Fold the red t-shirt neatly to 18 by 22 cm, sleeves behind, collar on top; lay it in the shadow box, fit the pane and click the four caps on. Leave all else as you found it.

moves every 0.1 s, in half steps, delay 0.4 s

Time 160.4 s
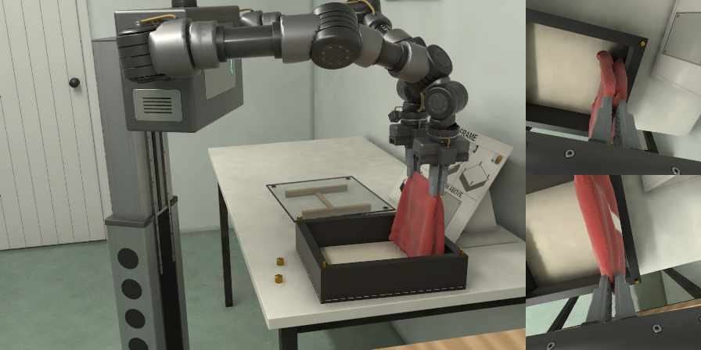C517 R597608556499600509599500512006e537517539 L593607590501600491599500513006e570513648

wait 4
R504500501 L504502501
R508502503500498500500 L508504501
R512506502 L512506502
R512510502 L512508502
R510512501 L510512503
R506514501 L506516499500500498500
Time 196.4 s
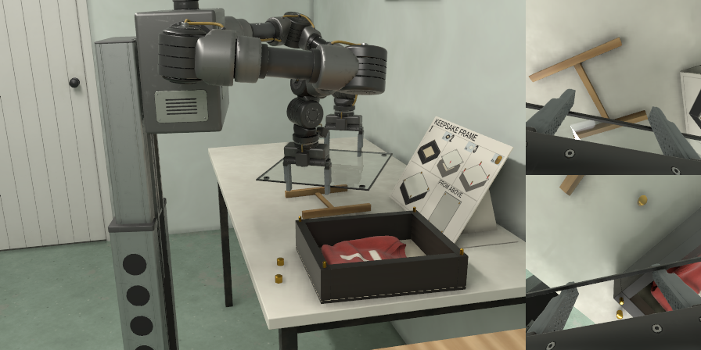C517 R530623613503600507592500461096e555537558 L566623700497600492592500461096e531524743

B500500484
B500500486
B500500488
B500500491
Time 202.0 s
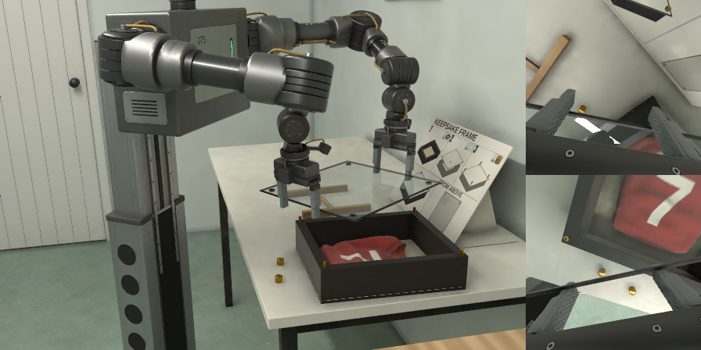C517 R521623576506600505567500425096e521537516 L591623639494600494567500425096e578524694

B500500483
B500500484
B500500485
B500500487
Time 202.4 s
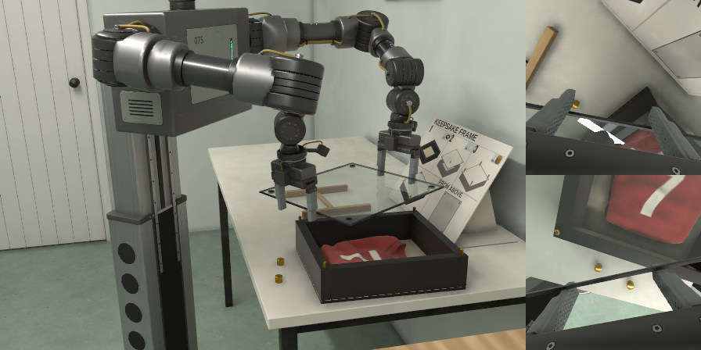C517 R519623572506600505562500422096e514537512 L593623630494600495562500422096e583524685

B500500489
B500500492
B500500495
B500500497
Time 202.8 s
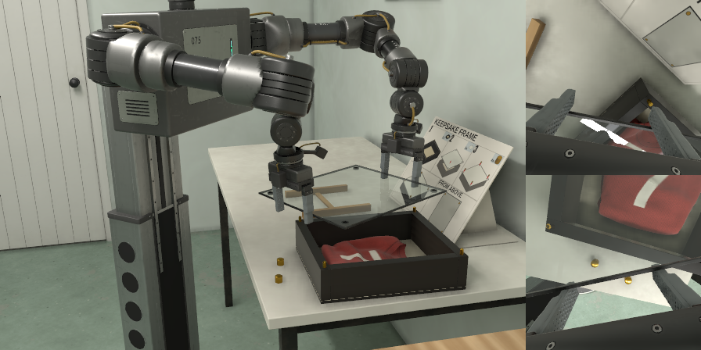C517 R517623569507600504559500419096e510537509 L593623624493600495559500419096e586524679

B500500498
B500500496
B500500492
B500500488
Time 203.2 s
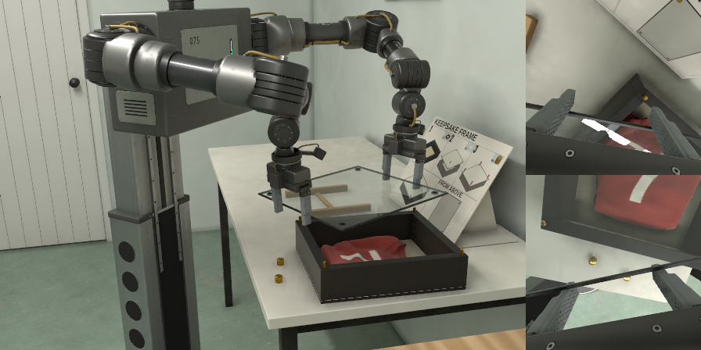C517 R516623567507600504557500418096e508537507 L593623621493600495557500418096e587524677

B500500486
B500500485
B500500484
B500500484
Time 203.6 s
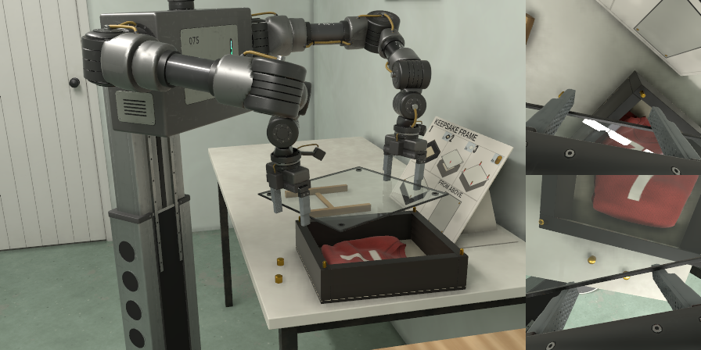C517 R516623567507600504556500417096e507537507 L593623619493600495556500417096e587524675

B500500485
B500500488
B500500492
B500500496
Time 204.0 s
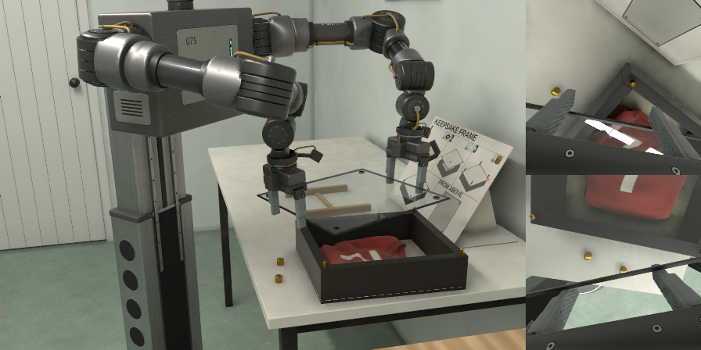C517 R514623563507600504552500415096e502537504 L594623612493600496553500415096e590524669

hold
hold
hold
R512494509505500497500 L488496484497500502500
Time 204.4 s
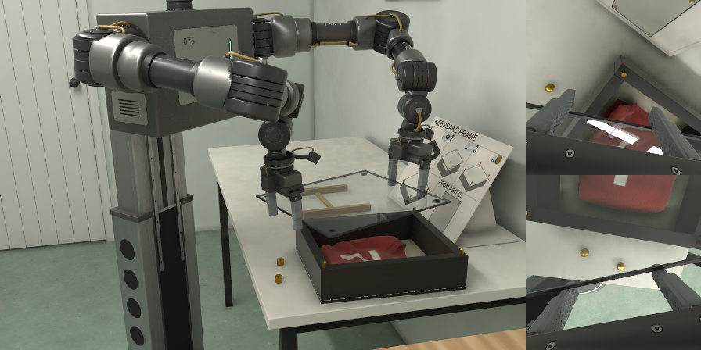C517 R512623561507600504550500413096e498537502 L593623608493600496550500413096e592524664

R513494511505502497500 L491496480497502502500
R513494511505504497500 L497498474497504502500
R516494512504506495500 L501498469495506503500
R516496512504508495500 L503500464495508503500
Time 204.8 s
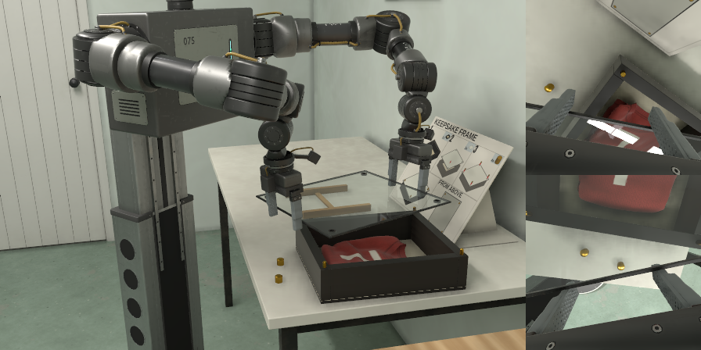C517 R512623561507600504550500413096e498537502 L593623608493600496550500413096e592524663

R517496514504510495500 L505498460495510503500
R518498513505512497500 L507500455495512503500
R520496512505512497500 L509500454495512503500
R520498512505512497500 L509504451497512502500
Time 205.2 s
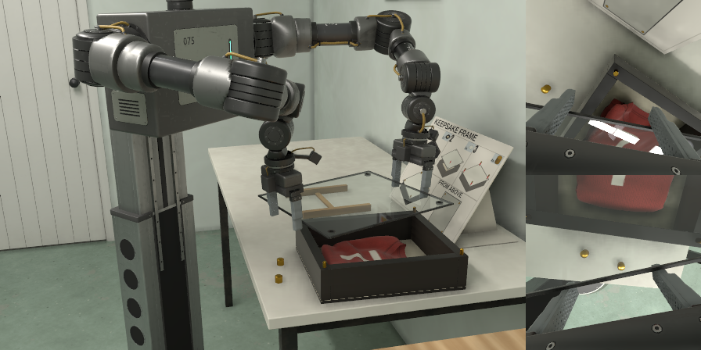C517 R513623561507600504546500411096e498537502 L596623604493600496546500411096e592524659

R521498513505514497500 L510504449497514502500
R521500513505514497500 L509504447495514503500
R523500512504514495500 L509504447495514503500
R524502514504514495500 L509506447495514503500
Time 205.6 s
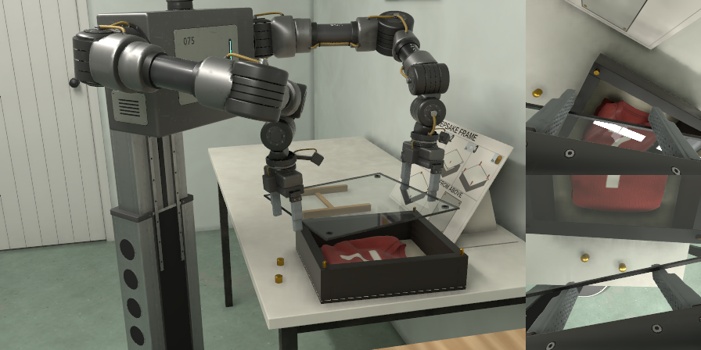C517 R513624562507600503539500408096e499537503 L600623599492600497540500408096e592524654

R526502513504514495500 L508508445495514503500
R526504513503514496500 L508512445495514503500
R527506512504514495500 L507514446495514503500
R526510513504512495500 L504516450495512503500
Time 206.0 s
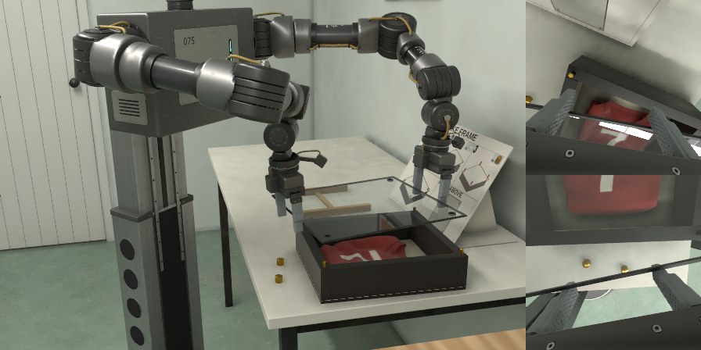C517 R515625562507600503530500405096e499538504 L605624591492600498530500405096e592525644

R525512511504510495500 L500516454496510505500
R522514511504508495500 L496520463497508504500
R522516511504504495500 L492520470497504502500
R518518508504502495500 L490524478497502502500
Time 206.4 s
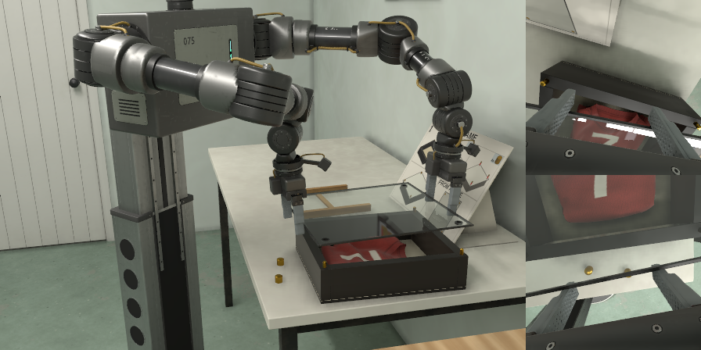C517 R518627564507600501519500402096e500541507 L610627581492600498519500402096e589528630

R517518509 L486526483
R516518507504500495500 L483526486496500505500
R516516507 L484520488
R516508507 L484512488
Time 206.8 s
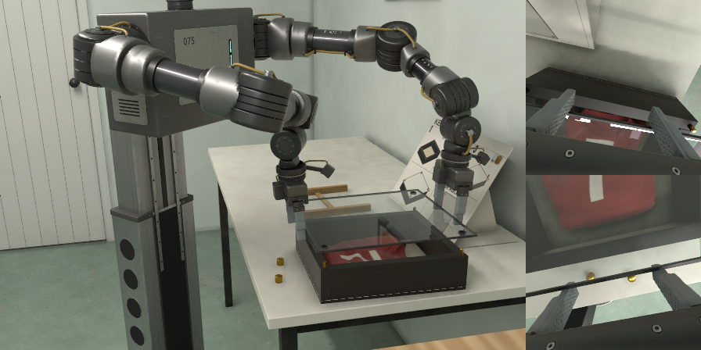C517 R519631564506600501514500401096e500543508 L612630577492600499514500401096e588530624

hold
hold
L482500492
hold
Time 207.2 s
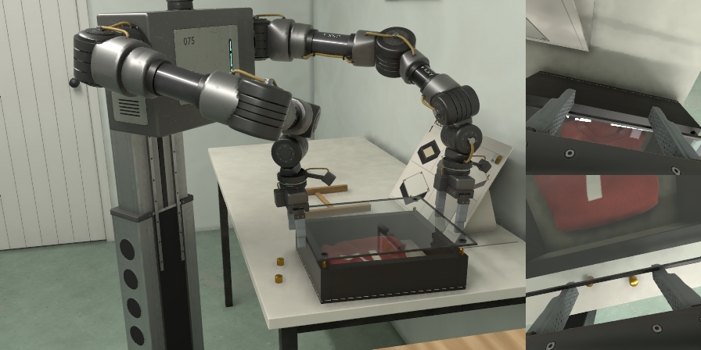C517 R519636564506600502513501401097e500547509 L612635576492600498513500401096e586534621

R515496506 L482502492
R515498506 L483506491
R513502507 L481510490
R513502507503498496500 L481510490
R513504507 L482510492497498506500
R516502507 L483510491
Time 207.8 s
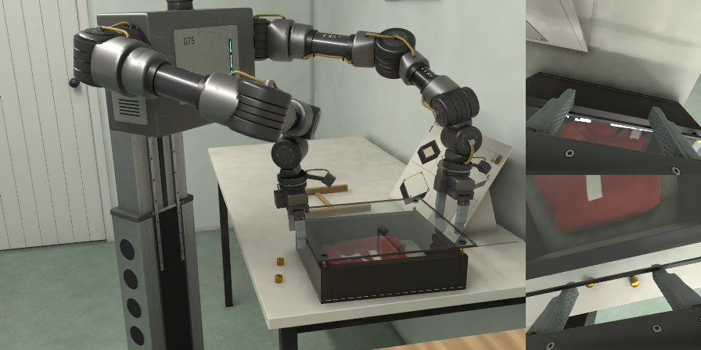C517 R519636565506600502513501401097e500547509 L612635576492600498513499401096e586534621

L482510492
R515498506
hold
hold
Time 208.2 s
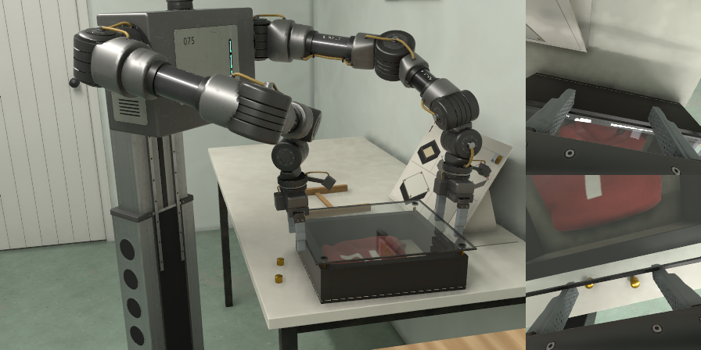C517 R519637565506600502513501401097e500548509 L612637576491600498513499401096e586536621

hold
hold
R515496506 L482504492
R513498507 L482506492
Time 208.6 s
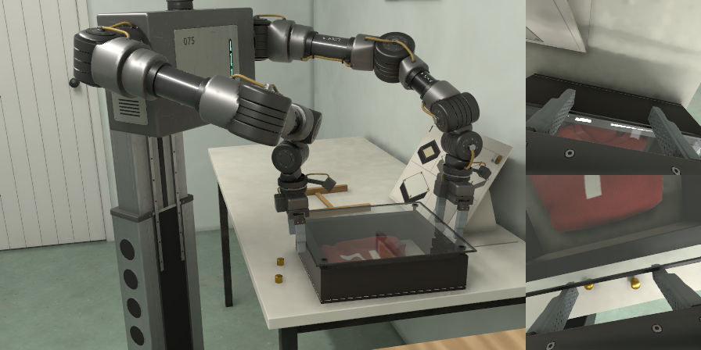C517 R519638565506600501513501401097e500549509 L612638576491600498513499401096e585537620

R513502507 L482508492
R516502507 L482508492
R516502507 L482510492
R515502506 L483510491
R515502506 L483508489
R515502506 L481508490
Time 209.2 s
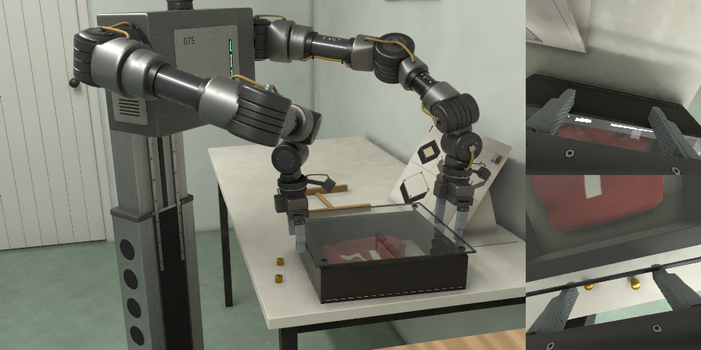C517 R519639565506600501513501401097e499550510 L612639576491600498513499401096e585538621

R515502506 L481508490
R515502506 L481508490
R515500506 L482506492
R515500506 L482506492
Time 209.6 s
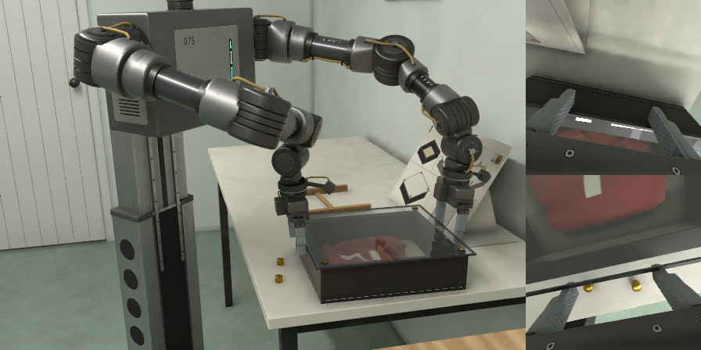C517 R519640565506600502513501401097e499551510 L612641577491600498513499401096e585539620

R515500506 L482506492
R515502506 L481506490
R500500500500500500500 L500498500500500500500
hold
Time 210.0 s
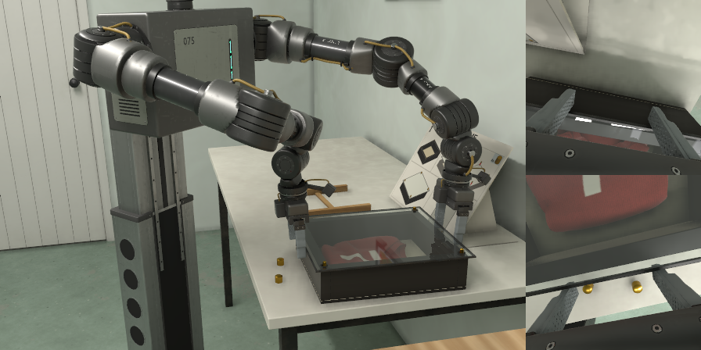C517 R519642565506600501512501401097e499552510 L612642576491600498513499401096e585540620

hold
hold
hold
R497498499 L507490501
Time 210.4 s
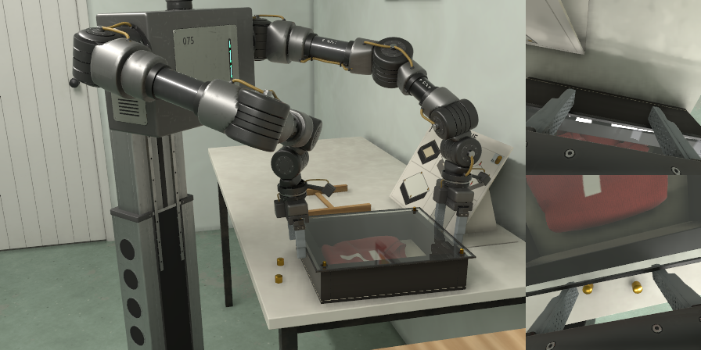C517 R519642565506600501512501401096e499552510 L612642576491600498512499401096e585540619

R495500498500500500497e504486500 L514478501500500500497
R492500498 L513462502
R490500499 L505452504501500497494
R488498500 L499446507502500495500
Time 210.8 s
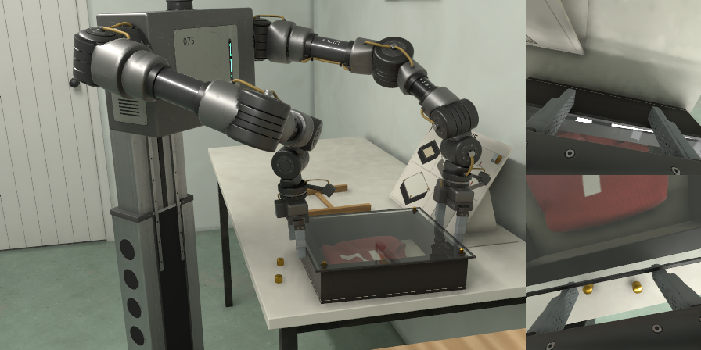C517 R519642565506600501512501401096e499552510 L612642577491600498512499401096e585540619

R490500499500500500495e502492499 L495446512502500495496
R490500499e503486498 L490458515502500495500
R489500497500500500495e502492499 L487470521501500497494
R489498497 L475480530501500497500
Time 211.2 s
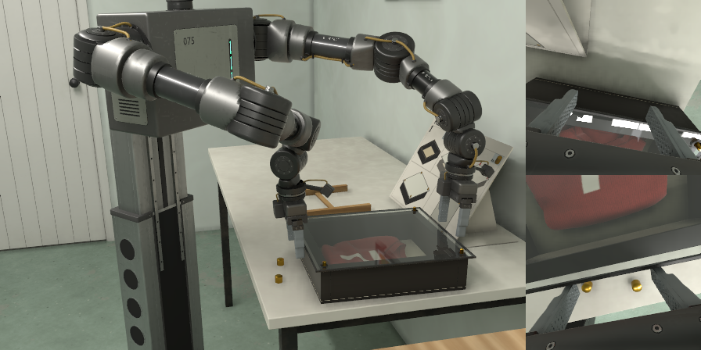C517 R518642565506600501512501401093e500550510 L614636577492600498513499401090e586536621

R490500494499500503495 L466480537501498497494
R490500494 L450482546
R489502492499500503495 L442484553501500497494
R488502491 L433488560
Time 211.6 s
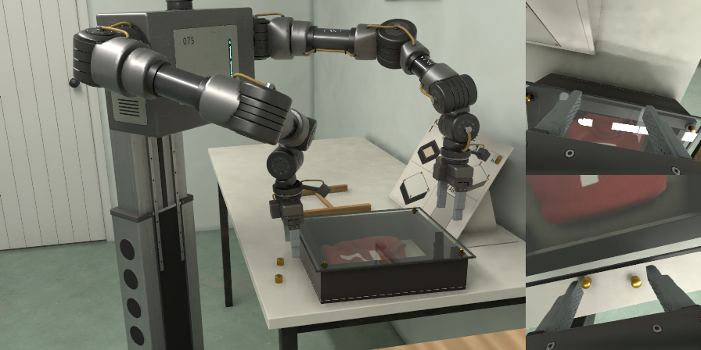C517 R516642564506600501512501401083e500549509 L612627580495600499512499401080e589527630

R487502489499500503494 L429490565502500499494e507484570
R489502488 L429492565502500499500
R489504488499500503495 L430494564501500497495
R489506488 L429498562
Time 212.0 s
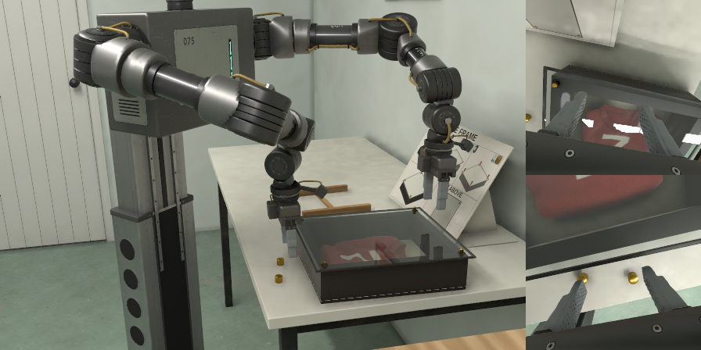C517 R514642563504600501512500401073e499549508 L603624589498600499513499401068e592524644

R490504487499500503494 L433500560502500499495
R490504487 L433504560
R491504489499498503495 L432510563501500502496e496506541
R492506490 L429514562
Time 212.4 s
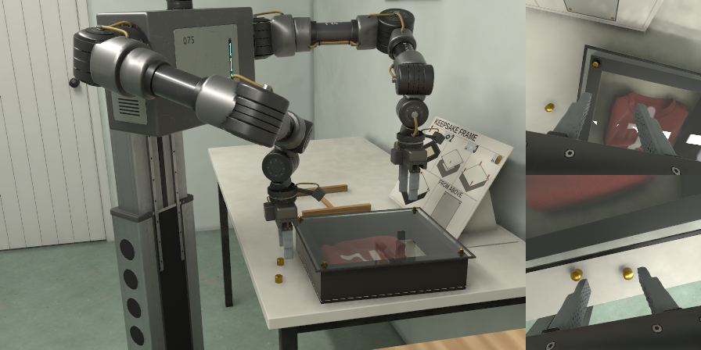C517 R512643561503600501512500401062e498549507 L591623600500600499513499401057e592523653

R492506490499500503497 L433516560500500500496
R492506490 L438518557
R493506492 L445520549500500500496
R494508494 L452524541
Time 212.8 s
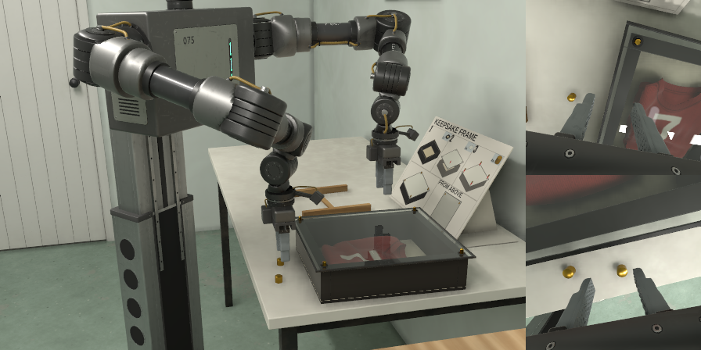C517 R510644559502600500513500401051e497549505 L578624612500600500513500401048e592524663

R495510496500500500496 L460528531
R495510496 L469536526
R495510496 L475546521
R495510496 L483554514e496536497
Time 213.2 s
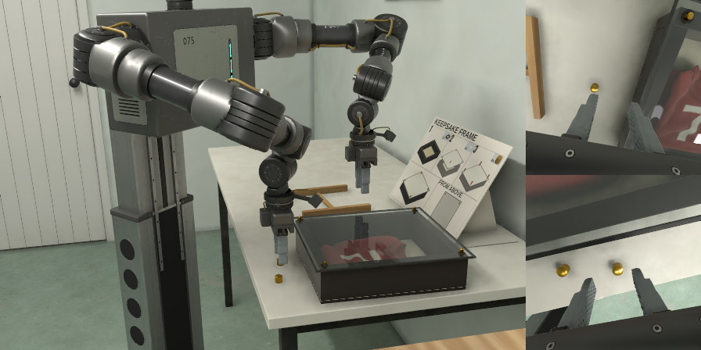C517 R509645557500600500513500401048e496550504 L566627623500600500513500401040e591527669

R497510495500500500497 L489558509
R498508497 L495556503
R498508497 L497550502
R499508498 L500542500
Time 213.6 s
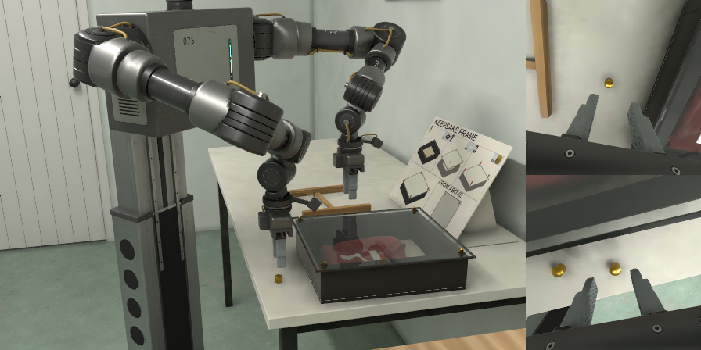C517 R508647556500600500513500401044e495552503 L559635629500600500513500401040e590536671

R499508498 L500536500
L499522498
hold
hold
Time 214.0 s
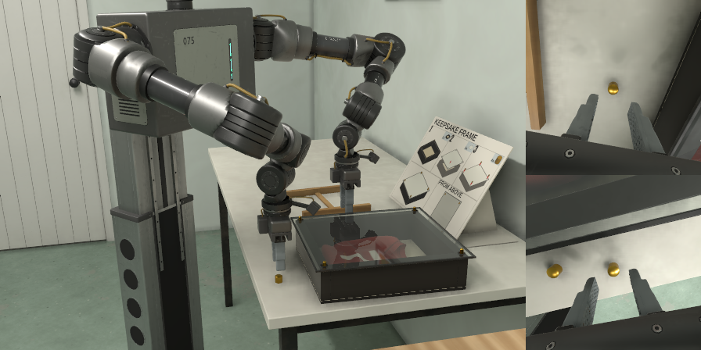C517 R507649555500600500513500401041e494553503 L558646630500600500513500401040e589542671

hold
R497510499500500500496 L501508502500500500497
R497520499500500500492 L504518503500502500493
R497530499 L504530503
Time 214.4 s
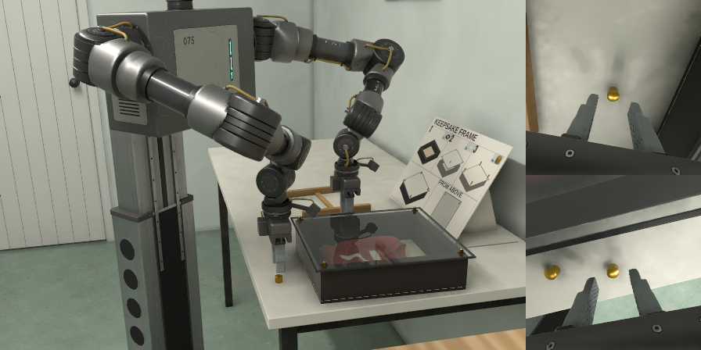C517 R507649555500600500513500401041e494554503 L558650630500600500513500401040e589544670

R500532500500500500496 L503532501500500500497
R500530500 L500530500
R498524501 L500522500
R500514500 L498514501
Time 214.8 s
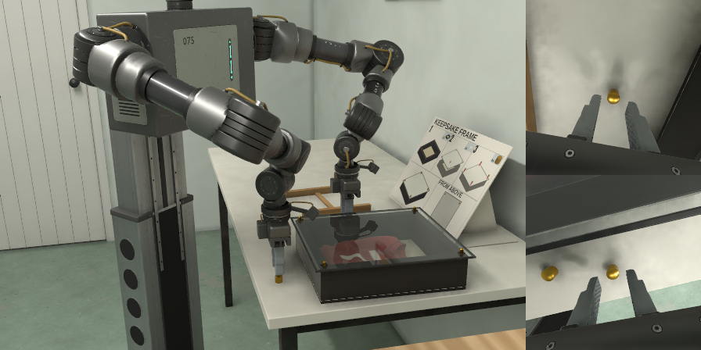C517 R507653555500600500513500401033e493556503 L558652630500600500512500401033e588546671

R500508500 L498510501
R500504500
R498502501502500499497 L500502500500500500497
hold
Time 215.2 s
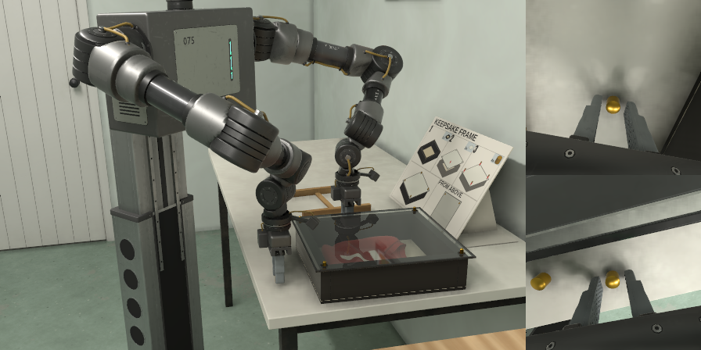C517 R507658555500600500513500401030e492559504 L558657630500600500513500401030e588550670

R499500498500500500489
L500498500500500500489
R500500500500500500497
L500500500500500500497
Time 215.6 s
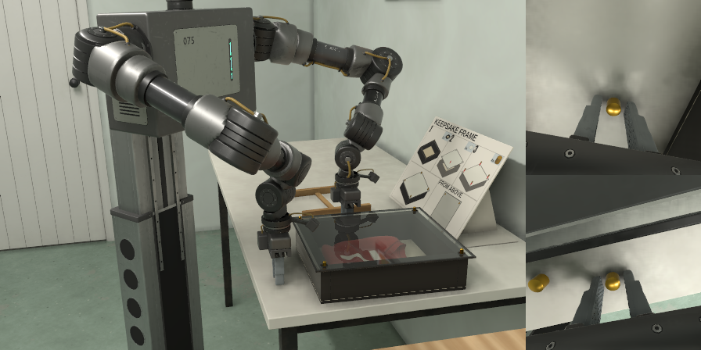C517 R507658555500600501513500401027e492560503 L558658630500600500513500401027e587550670

hold
hold
R500500500500500500491 L499500498500500500491
R500500500500500500491 L498500501500500500491
R500500500500500500491 L498500501500500500492
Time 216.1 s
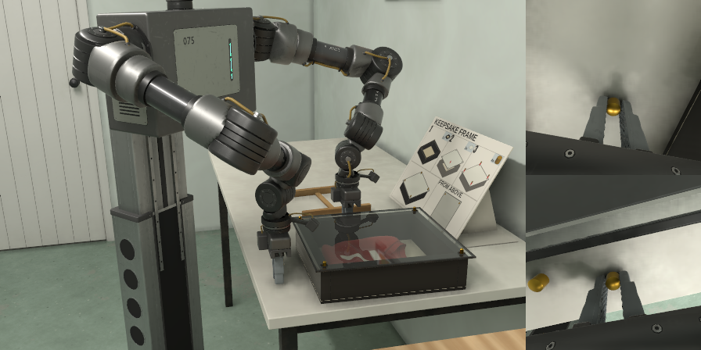C517 R507658555500600500513500401018e492560503 L558658630500600500513500401017e587550670

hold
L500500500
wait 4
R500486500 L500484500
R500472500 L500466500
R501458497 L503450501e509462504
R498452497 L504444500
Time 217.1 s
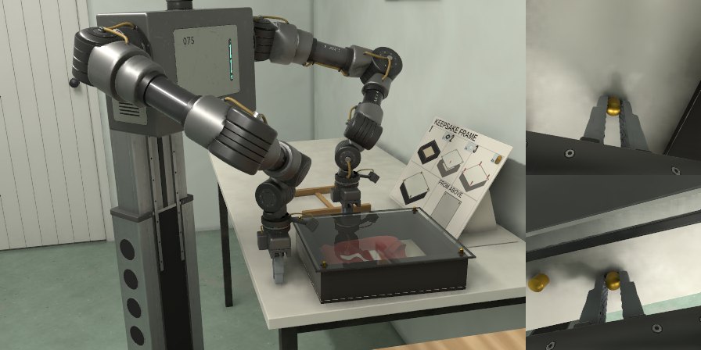C517 R507658555500600500513500401017e492560503 L558658630500600500513500401017e587550670

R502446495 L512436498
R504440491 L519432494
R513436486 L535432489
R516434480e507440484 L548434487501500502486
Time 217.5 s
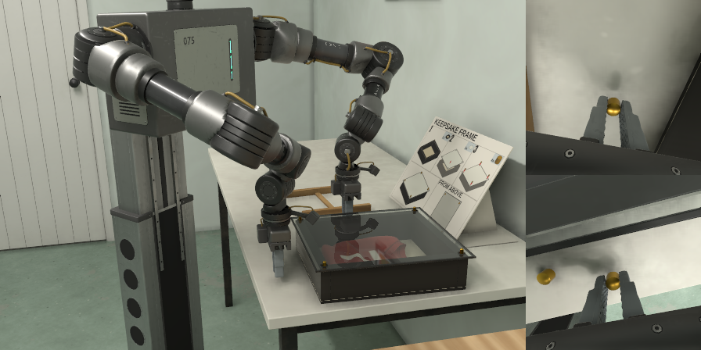C517 R507652555501600500512500401017e493557502 L558651630500600500513500401017e588546671

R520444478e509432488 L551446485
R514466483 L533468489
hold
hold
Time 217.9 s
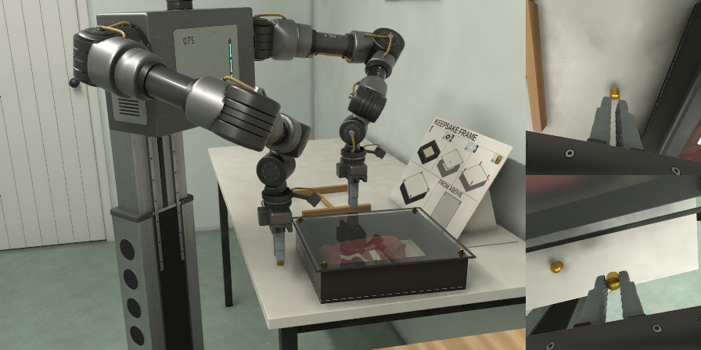C517 R508641553501600501513500401017e494549500 L563638629500600500513500401008e590537673

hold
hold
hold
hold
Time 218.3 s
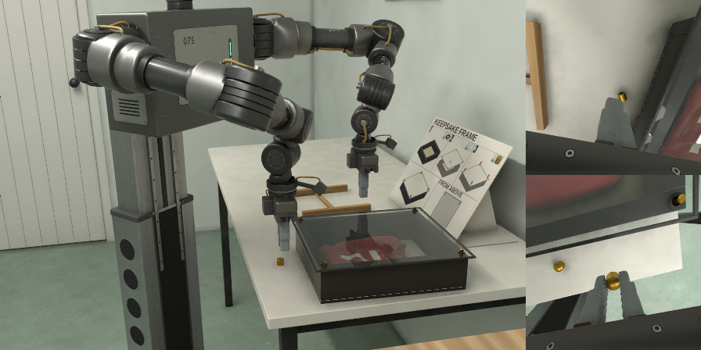C517 R511635550500600501513500401017e495540498 L569633627499600500513500401000e590531675

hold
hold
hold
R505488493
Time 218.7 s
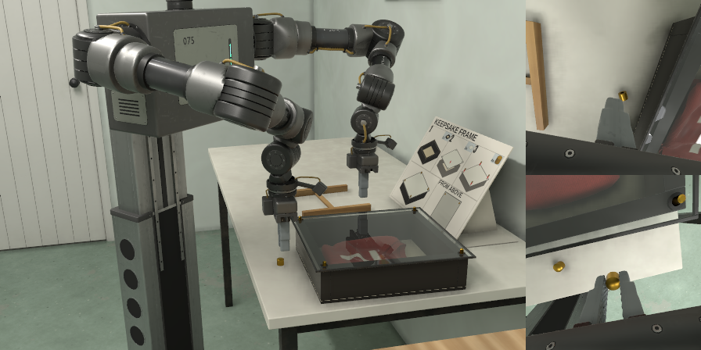C517 R511635550500600500513500401017e495540498 L569633627499600500513500401000e590531675

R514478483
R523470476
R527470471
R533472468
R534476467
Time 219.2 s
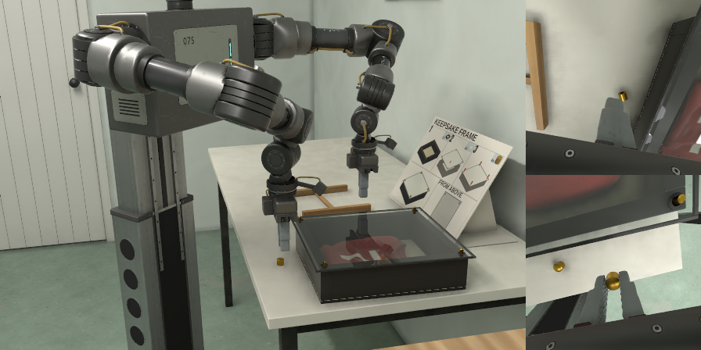C517 R511635550500600500513500401017e495539498 L569633627499600500513500401000e590531675

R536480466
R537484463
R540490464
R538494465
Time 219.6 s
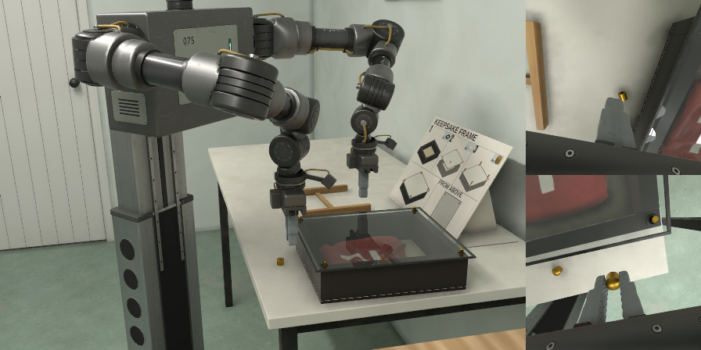C517 R516629545500600501513500401017e494534495 L569633627499600500513500401000e590531675

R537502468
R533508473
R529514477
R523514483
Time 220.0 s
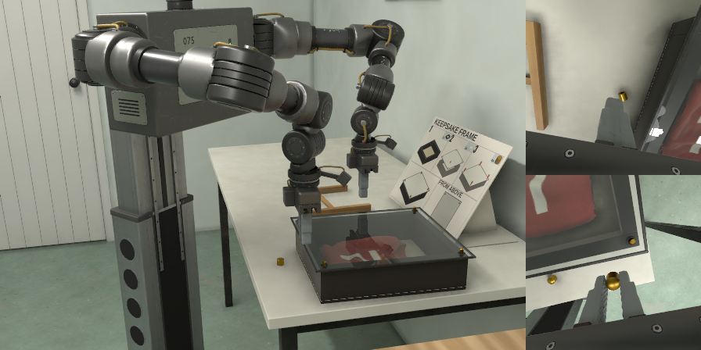C517 R524626537500600501513501401017e492530493 L569633627499600500513500401000e590531675

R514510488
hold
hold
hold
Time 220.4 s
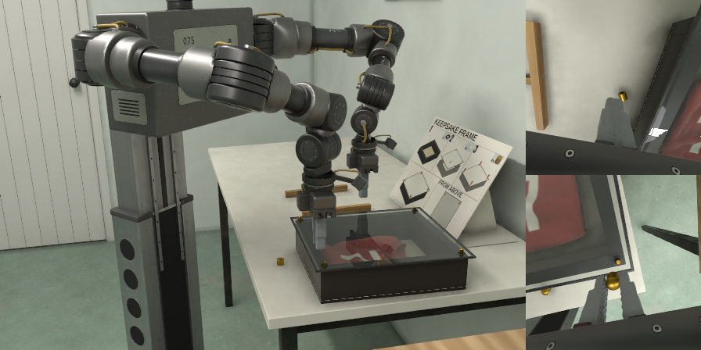C517 R530627532500600501513501401017e493531493 L569633627499600500513500401000e590531675

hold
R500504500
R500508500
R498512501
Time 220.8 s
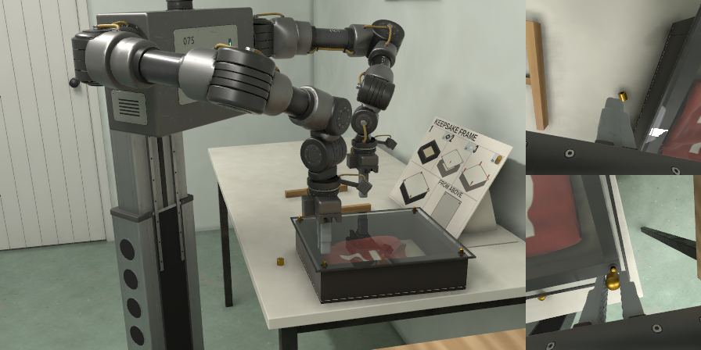C517 R531628531500600500513500401017e493531493 L569633627499600500513500401000e590531675

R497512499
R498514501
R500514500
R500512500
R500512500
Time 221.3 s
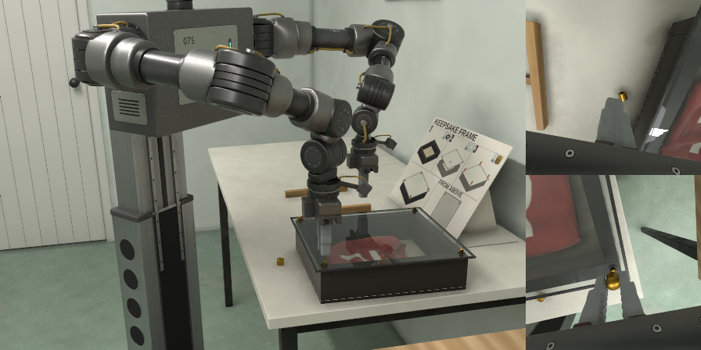C517 R532630531500600500513500401017e493532493 L569633627499600500513500401000e590531675

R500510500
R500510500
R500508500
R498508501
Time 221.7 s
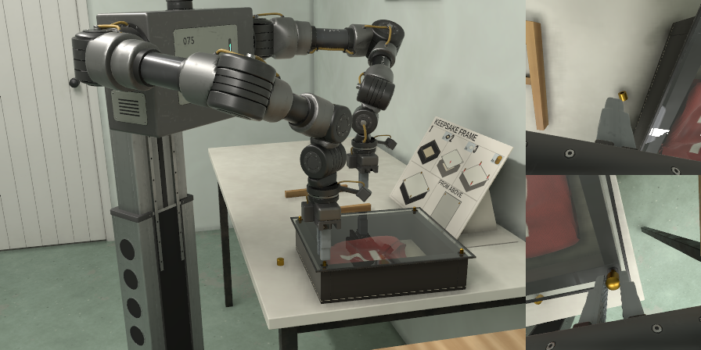C517 R531632531500600501512500401017e493534494 L569633627499600500513500401000e590531675

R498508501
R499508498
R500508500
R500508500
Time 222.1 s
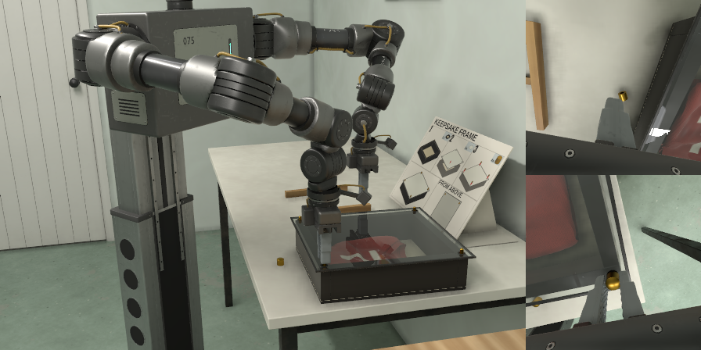C517 R531634531500600501513500401017e493536494 L569633627499600500513500401000e590531675

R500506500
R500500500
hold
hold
